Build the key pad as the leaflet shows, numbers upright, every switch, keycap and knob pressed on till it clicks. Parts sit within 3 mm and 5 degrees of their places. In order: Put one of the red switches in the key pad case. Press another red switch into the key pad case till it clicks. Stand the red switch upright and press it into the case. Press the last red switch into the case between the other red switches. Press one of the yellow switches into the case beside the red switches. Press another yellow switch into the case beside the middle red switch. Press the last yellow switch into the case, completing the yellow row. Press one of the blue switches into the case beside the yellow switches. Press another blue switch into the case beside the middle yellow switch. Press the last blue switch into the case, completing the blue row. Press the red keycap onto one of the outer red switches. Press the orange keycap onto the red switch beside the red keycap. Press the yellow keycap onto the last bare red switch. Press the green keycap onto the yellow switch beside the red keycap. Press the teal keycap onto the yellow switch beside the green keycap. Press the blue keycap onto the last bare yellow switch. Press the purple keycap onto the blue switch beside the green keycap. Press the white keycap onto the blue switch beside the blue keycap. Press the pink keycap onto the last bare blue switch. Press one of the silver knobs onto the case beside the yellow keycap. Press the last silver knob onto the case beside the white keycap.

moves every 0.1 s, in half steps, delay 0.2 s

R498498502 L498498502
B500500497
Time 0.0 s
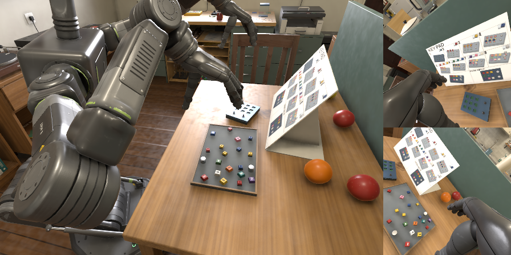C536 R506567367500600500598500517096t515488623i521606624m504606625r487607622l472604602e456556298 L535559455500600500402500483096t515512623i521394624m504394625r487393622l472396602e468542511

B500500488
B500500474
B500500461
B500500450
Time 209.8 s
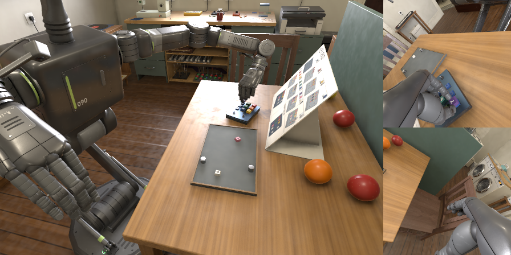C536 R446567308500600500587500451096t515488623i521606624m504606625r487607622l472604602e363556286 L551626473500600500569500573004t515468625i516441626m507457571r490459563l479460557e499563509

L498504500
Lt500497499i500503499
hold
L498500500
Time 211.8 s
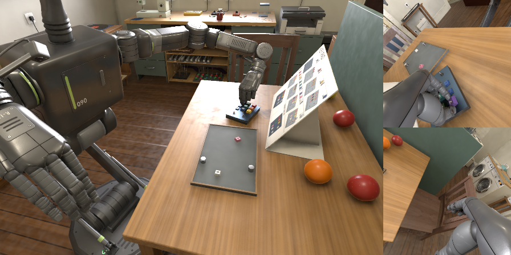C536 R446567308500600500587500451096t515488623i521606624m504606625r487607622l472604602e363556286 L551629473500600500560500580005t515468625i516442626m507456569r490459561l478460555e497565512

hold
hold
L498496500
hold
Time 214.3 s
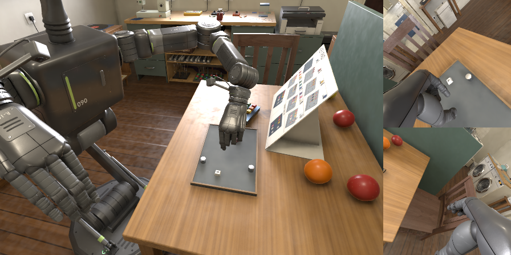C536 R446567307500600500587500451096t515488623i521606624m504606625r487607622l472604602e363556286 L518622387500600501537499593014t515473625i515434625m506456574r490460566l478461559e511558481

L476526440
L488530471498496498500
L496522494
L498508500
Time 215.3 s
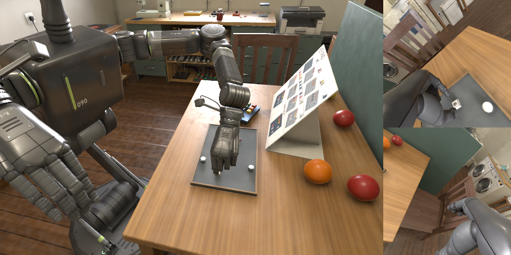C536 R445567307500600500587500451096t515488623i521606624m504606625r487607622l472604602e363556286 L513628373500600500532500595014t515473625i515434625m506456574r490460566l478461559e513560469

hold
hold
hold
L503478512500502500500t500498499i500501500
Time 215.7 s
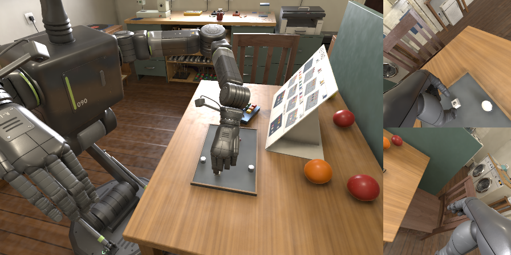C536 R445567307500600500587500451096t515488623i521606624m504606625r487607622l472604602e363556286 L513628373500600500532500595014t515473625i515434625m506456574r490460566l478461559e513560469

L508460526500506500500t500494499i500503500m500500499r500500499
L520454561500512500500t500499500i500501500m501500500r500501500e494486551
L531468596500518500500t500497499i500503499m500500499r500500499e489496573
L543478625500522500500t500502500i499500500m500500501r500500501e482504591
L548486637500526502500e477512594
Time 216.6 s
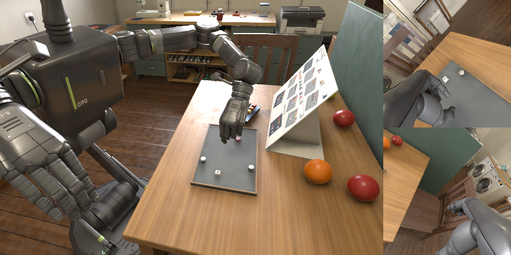C536 R446566308500600500587500451096t515488623i521606624m504606625r487607622l472604602e363556286 L525620405500600499551501586011t515471624i515435625m506457574r490460566l478461559e507560495

L550498643502526502500e477504546
L550500643502526500500e481502537
L550500643502526500500e484504529
L548500639502526500500e485502521
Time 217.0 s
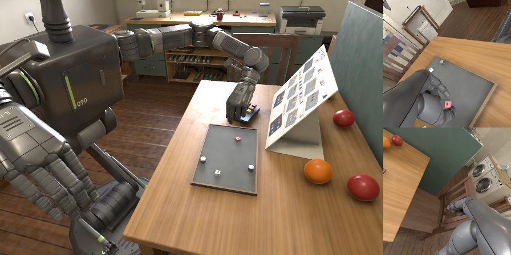C536 R445567308500600500587500451096t515488623i521606624m504606625r487607622l472604602e363556286 L534619432500600499565501576011t515471624i515435625m506457574r490460566l478461559e501561506

L545502631502524500500e493502511
L540504613502522500500e500502500
L528510582502516500500
L518512553502510500500
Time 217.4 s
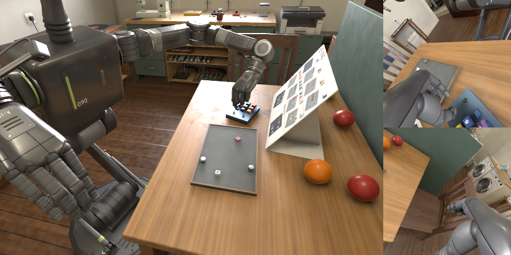C536 R446566308500600500587500451096t515488623i521606624m504606625r487607622l472604602e363556286 L543620458500600499576501565011t515471624i515435625m506457574r490460566l478461559e499561509

L508510528502506500500
hold
hold
hold
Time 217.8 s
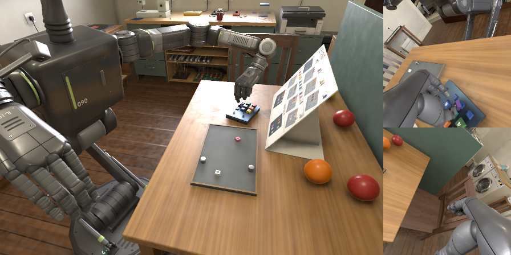C536 R446567308500600500587500451096t515488623i521606624m504606625r487607622l472604602e363556286 L546622467500600499581501559011t515471624i515435625m506457574r490460566l478461559e500562508

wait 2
L498498498
hold
L498496498
hold
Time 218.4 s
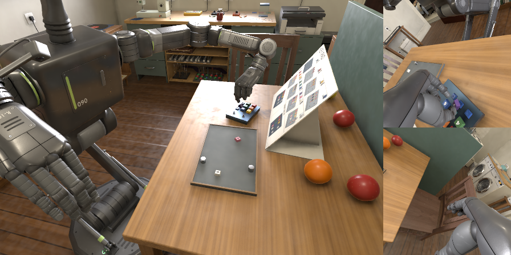C536 R446567308500600500587500451096t515488623i521606624m504606625r487607622l472604602e363556286 L546622467500600499581500559011t515471624i515435625m506457574r490460566l478461559e500562508

hold
L500508500500482500500t500499500i501502500
L500518500500468500500t500498500i501503500m500500498r500500498l500500499
L498524502500472500500t500499500i500502500m500499500r500500499l501500500
L498522500500488500500t500498500i500502499m500500499r500500499l501500499
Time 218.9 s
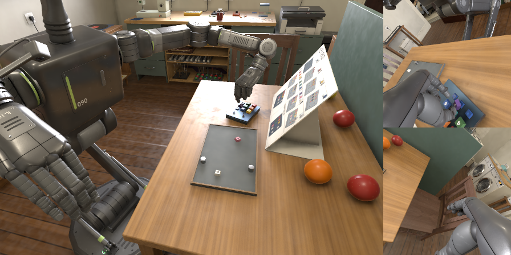C536 R446567308500600500587500451096t515488623i521606624m504606625r487607622l472604602e363556286 L547623467500600500577500564010t515471624i515436625m506457574r490460566l478461559e499563510

L498518500t499500500i499499500m500500501r500500501l500500501
L498516500t500499500i500502500l500500501
L498508500t500497501i500503501
Lt500496500i500504500
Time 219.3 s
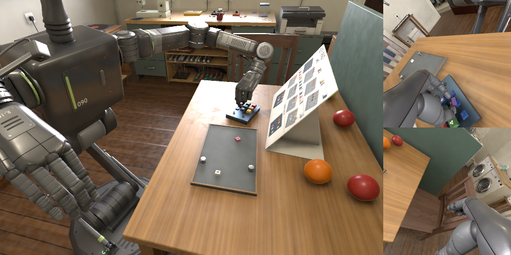C536 R446567308500600500587500451096t515488623i521606624m504606625r487607622l472604602e363556286 L547628467500600500571500571008t515469624i515437625m506456574r490460566l479461559e498564510

Lt500496500i501505500
Li500504499
Lm500500498r500500498l500500498
Li500503499
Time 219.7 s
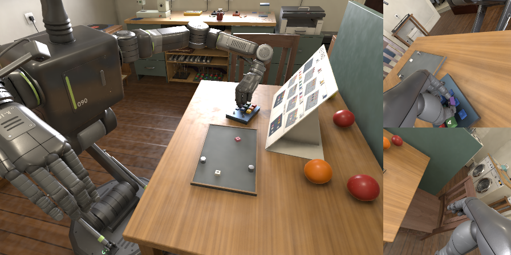C536 R446566308500600500587500451096t515488623i521606624m504606625r487607622l472604602e363556286 L547628467500600500571500571005t515468625i516440626m506456574r490460566l479461560e498564510

Lm500500497r500500497
Ll500499499
L498496500
L498492500
L498484500
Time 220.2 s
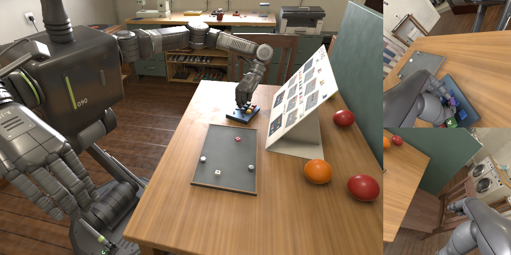C536 R446567308500600500587500451096t515488623i521606624m504606625r487607622l472604602e363556286 L547628467500600500571500571005t515468625i516440626m506456571r490460563l478460557e498564510

L498478500
L498474500
L498472500
L498480502
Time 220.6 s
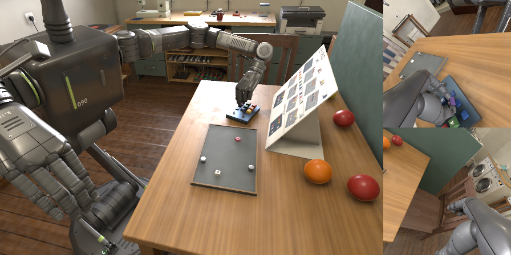C536 R446567308500600500587500451096t515488623i521606624m504606625r487607622l472604602e363556286 L547625467500600500571500571005t515468625i516440626m506456571r490460563l478460557e498564511

hold
hold
hold
L497492482496496494500
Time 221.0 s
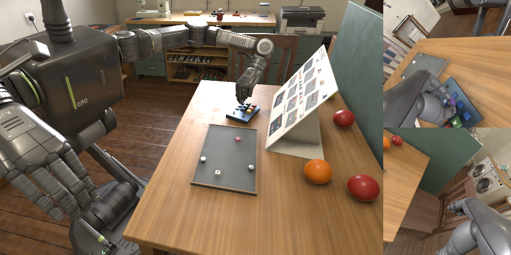C536 R446567308500600500587500451096t515488623i521606624m504606625r487607622l472604602e363556286 L547623467500600500571500571005t515468625i516440626m506456571r490460563l478460557e498563511

L493488464489492489500
L490488439478488477500e476492532
L486494419470484470500
L485500397463480462500
L484504385459476461500
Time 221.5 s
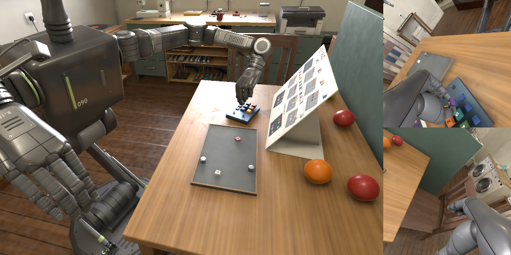C536 R446566308500600500587500451096t515488623i521606624m504606625r487607622l472604602e363556286 L546622459510599491567500574005t515468625i516440626m506456571r490460563l478460557e494562516

L483506379459476461500
L484512381463478464500
L485526397470484470500
L488536421478490479500
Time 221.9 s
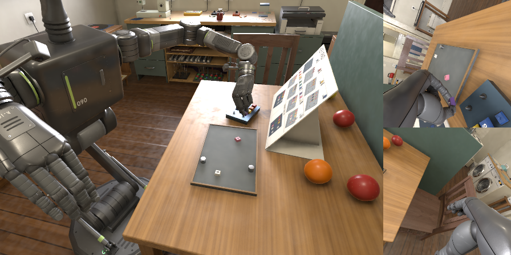C536 R446567308500600500587500451096t515488623i521606624m504606625r487607622l472604602e363556286 L544622436536589471556504583005t515468625i516440626m506456571r490460563l478460557e489564521

L493542452487494487500e513512485
L496538478
L500528496
L498518502
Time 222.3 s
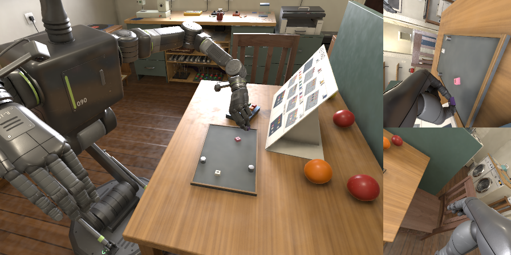C536 R446567308500600500587500451096t515488623i521606624m504606625r487607622l472604602e363556286 L543629423548580464551508586005t515468625i516440626m506456571r490460563l478460557e492567519

L498510500
L498506500t500498499i500501499
L498504500t500499500i500501500
Lt500501500i500499500
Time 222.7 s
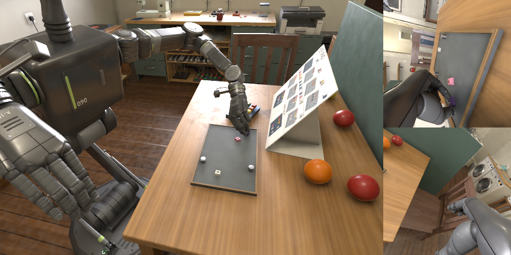C536 R446566308500600500587500451096t515488623i521606624m504606625r487607622l472604602e363556286 L543633422549579464550508586005t515468625i516440626m506456571r490460563l478460557e492568518

Lt500502500i500499500
Lt501503500i500498500
Lt501504500i500498500
Lt501507500i499494500m500500501r500500501
